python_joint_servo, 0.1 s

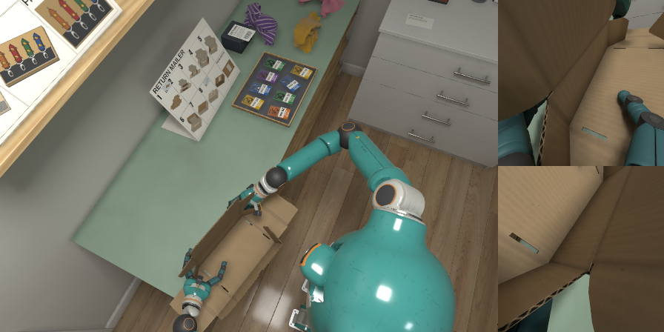R joints 45 58 -51 115 53 -40 29, 483 -94 883, 48 59 -65, 60 31 74, 0, tips 0 -1 143, 12 2 145, -12 2 145. L joints 32 42 -27 93 102 -51 13, 493 94 881, 25 -88 -40, -96 -16 -25, 109, tips 0 65 145, 12 -61 146, -12 -61 147. Torso joints 484. Base. Camera 218 178 2032, 23 -37 -90, -90 -43 -5
right.servo_j([0.779, 1.010, -0.889, 2.010, 0.932, -0.702, 0.513])
right.gripper.move(0.000)
right.move_thumb(0.000, -0.001, 0.143)
right.move_index(0.012, 0.002, 0.145)
right.move_middle(-0.012, 0.002, 0.145)
left.servo_j([0.551, 0.741, -0.463, 1.615, 1.789, -0.894, 0.219])
left.gripper.move(0.109)
left.move_thumb(0.000, 0.065, 0.145)
left.move_index(0.012, -0.061, 0.146)
left.move_middle(-0.012, -0.061, 0.147)
torso.move(0.484)
base.move(0.000, 0.000, 0.000)

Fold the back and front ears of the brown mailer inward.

right.servo_j([0.807, 0.918, -0.886, 1.988, 0.805, -0.770, 0.589])
right.move_thumb(0.000, 0.015, 0.132)
right.move_index(0.012, -0.012, 0.138)
right.move_middle(-0.012, -0.012, 0.138)
left.servo_j([0.532, 0.732, -0.464, 1.620, 1.764, -0.862, 0.193])
left.gripper.move(0.104)
left.move_thumb(0.000, 0.059, 0.146)
